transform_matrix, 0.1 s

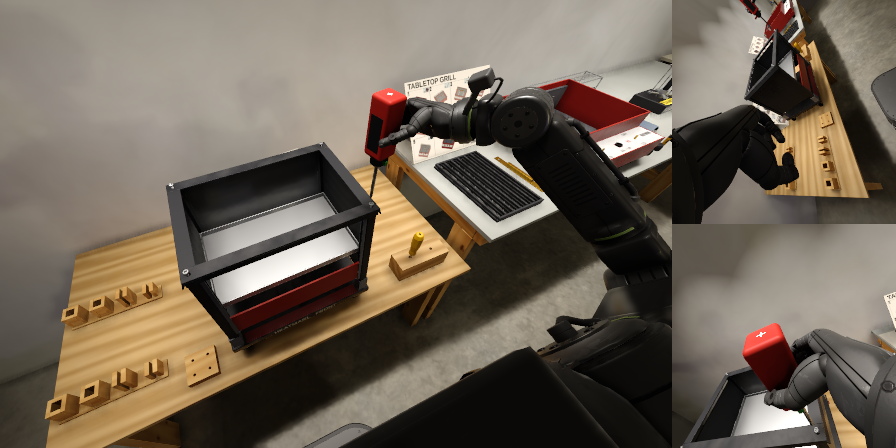R 490 -272 603, 23 87 -43, 97 -26 0, 41, tips 12 10 105, 16 62 104, 3 65 105, -11 70 102, -24 60 92. L 314 512 490, 17 5 -98, -46 89 -3, 8, tips 14 -25 90, 14 -55 92, 5 -37 62, -8 -33 55, -18 -33 50. Base. Head -23 49. Camera 124 -31 858, 60 -26 -75, -40 -92 0
right matrix: 0.114 0.965 0.235 0.490 0.416 -0.261 0.871 -0.272 0.902 -0.002 -0.431 0.603; gripper: 0.041; thumb: 0.012 0.010 0.105; index: 0.016 0.062 0.104; middle: 0.003 0.065 0.105; ring: -0.011 0.070 0.102; little: -0.024 0.060 0.092
left matrix: -0.872 -0.461 0.166 0.314 -0.458 0.887 0.053 0.512 -0.172 -0.030 -0.985 0.490; gripper: 0.008; thumb: 0.014 -0.025 0.090; index: 0.014 -0.055 0.092; middle: 0.005 -0.037 0.062; ring: -0.008 -0.033 0.055; little: -0.018 -0.033 0.050
base: 0.000 0.000 0.000
head: -0.408 0.851

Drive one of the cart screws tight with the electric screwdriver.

right matrix: 0.114 0.965 0.235 0.490 0.433 -0.261 0.863 -0.270 0.894 0.004 -0.448 0.600; gripper: 0.026; thumb: 0.016 0.058 0.084; index: 0.017 0.036 0.096; middle: 0.003 0.049 0.100; ring: -0.010 0.063 0.101; little: -0.023 0.060 0.092
left matrix: -0.872 -0.460 0.167 0.313 -0.459 0.887 0.052 0.512 -0.172 -0.032 -0.985 0.490; gripper: 0.009; thumb: 0.015 -0.024 0.090; ring: -0.008 -0.033 0.056; little: -0.018 -0.032 0.050
